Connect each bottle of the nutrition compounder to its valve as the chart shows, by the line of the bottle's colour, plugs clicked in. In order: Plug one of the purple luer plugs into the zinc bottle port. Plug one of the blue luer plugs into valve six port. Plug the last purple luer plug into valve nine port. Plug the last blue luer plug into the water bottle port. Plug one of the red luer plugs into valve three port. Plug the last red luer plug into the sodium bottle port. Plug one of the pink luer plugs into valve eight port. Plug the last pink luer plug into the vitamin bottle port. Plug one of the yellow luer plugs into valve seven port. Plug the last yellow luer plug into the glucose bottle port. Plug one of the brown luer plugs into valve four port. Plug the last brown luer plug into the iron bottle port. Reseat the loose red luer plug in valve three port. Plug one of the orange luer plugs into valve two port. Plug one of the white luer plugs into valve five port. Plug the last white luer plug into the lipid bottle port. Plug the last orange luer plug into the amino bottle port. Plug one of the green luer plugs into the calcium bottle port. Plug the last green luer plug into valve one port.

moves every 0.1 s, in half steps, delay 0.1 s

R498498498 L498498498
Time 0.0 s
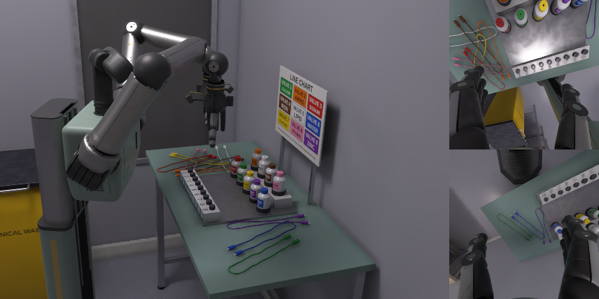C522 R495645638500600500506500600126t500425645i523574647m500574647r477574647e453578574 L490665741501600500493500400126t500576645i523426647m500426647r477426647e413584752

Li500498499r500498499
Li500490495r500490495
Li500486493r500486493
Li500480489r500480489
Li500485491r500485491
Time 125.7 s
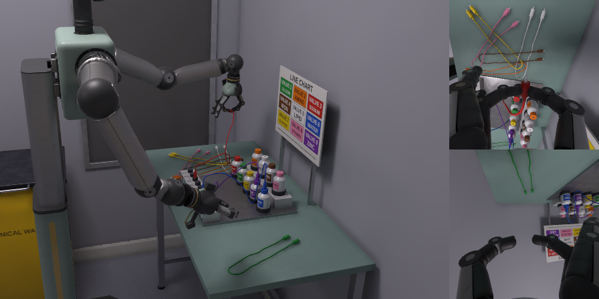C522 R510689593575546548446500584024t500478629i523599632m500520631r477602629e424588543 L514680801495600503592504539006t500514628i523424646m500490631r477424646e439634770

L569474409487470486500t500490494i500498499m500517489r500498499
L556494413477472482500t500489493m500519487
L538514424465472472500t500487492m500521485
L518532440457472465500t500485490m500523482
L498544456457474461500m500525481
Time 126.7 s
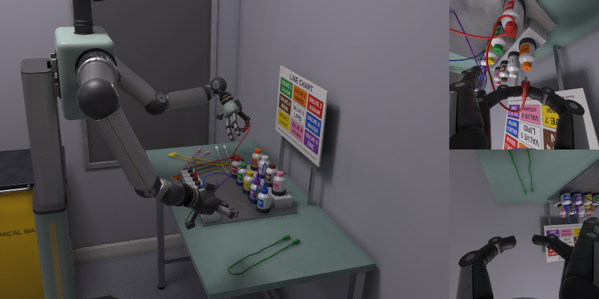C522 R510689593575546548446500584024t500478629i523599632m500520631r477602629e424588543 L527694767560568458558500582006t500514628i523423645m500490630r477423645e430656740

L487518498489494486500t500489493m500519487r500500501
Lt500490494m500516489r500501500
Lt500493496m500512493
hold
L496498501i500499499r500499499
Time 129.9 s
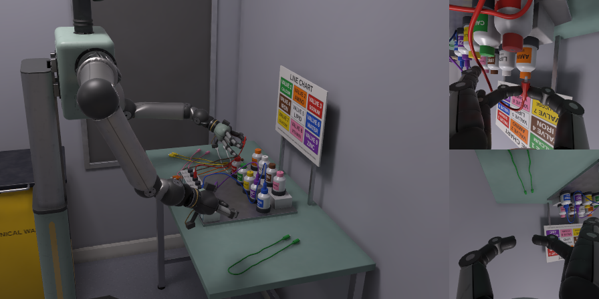C522 R510689593575546548446500584024t500478629i523599632m500520631r477602629e424588543 L526708766583539461543500591006t500514629i523422645m500490631r477422645e394671774

L487508494i500501501r500502501
Lr500499500
L498498498500502500500i500498500
hold
hold
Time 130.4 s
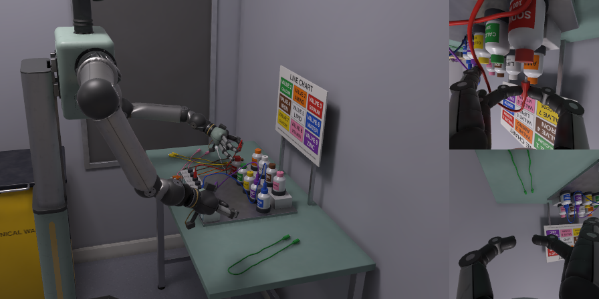C522 R510689593575546548446500584024t500478629i523599632m500520631r477602629e424588543 L524710763583538459545500589006t500514629i523423646m500490631r477423646e392671775

hold
L496506499497500492500
L493516497496500489500
L493522497496500490500i500500499m500516490r500499500
L496518499m500514491
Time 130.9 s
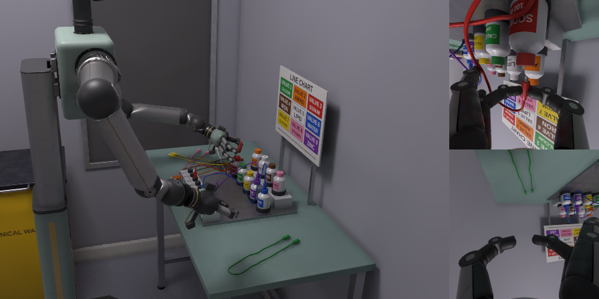C522 R510689593575546548446500584024t500478629i523599632m500520631r477602629e424588543 L523712763584534458545499589006t500514629i523423646m500490631r477423645e392672774

L496516501
L496512501500500498500
L494506501
L490504504m500516490
L491504506500500502500t500488493m500518488
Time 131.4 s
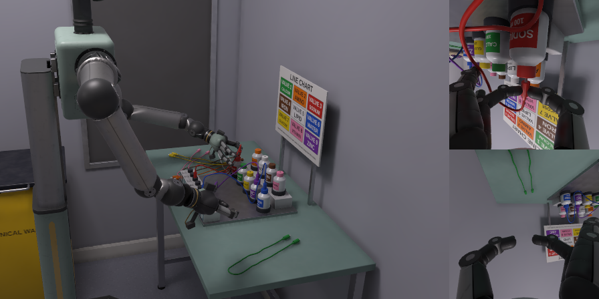C522 R510689593575546548446500584024t500478629i523599632m500520631r477602629e424588543 L523715762585530458545499589006t500514629i523423645m500490631r477422645e392672773

L491504506t500487492m500521486
L489504506501500506500t500485491m500523484
L489504506503500508500t500484489m500525481
L490502504503500508500t500482488m500527478
L489504506503500508500m500528478
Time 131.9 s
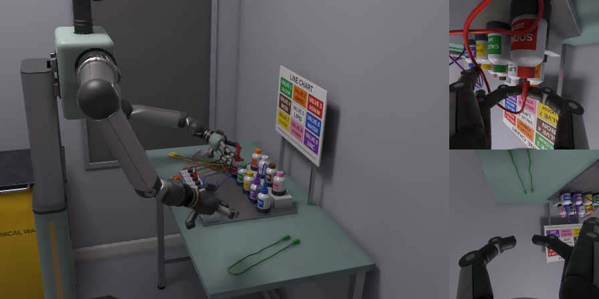C522 R510689593575546548446500584024t500478629i523599632m500520631r477602629e424588543 L522716763584534458545499589006t500514629i523422645m500490632r477422645e391672774

L489504506503500506500
hold
hold
hold
L489504506
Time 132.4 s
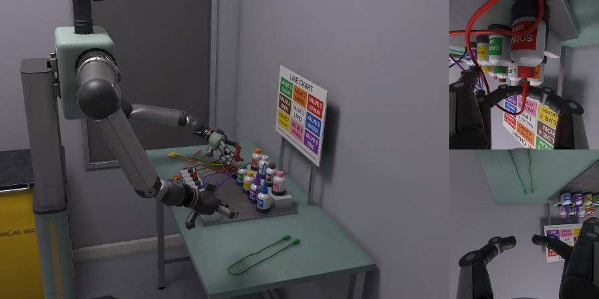C522 R510689593575546548446500584024t500478629i523599632m500520631r477602629e424588543 L522716763583537458545499589006t500514630i523422645m500490632r477422645e391672775

L489506506
L491510506
L491512506
L491514506
L491514506
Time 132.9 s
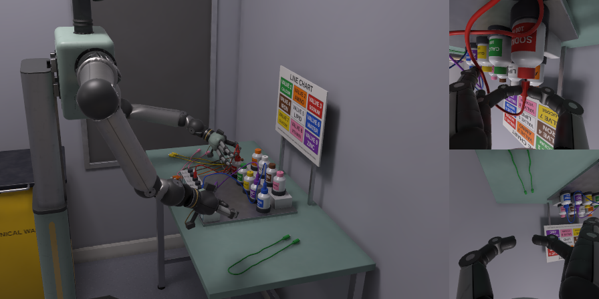C522 R510689593575546548446500584024t500478629i523599632m500520631r477602629e424588543 L521716763583536458545499589006t500514630i523422645m500490632r477422645e391672775

L491516506
L491518506
L489518506
L491518506
hold
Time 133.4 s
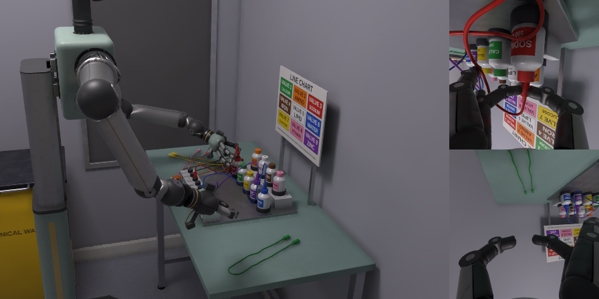C522 R510689593575546548446500584024t500478629i523599632m500520631r477602629e424588543 L521718763583536458545499589006t500514630i523422645m500490632r477422645e391671775

L491508506
L492502503
hold
hold
hold
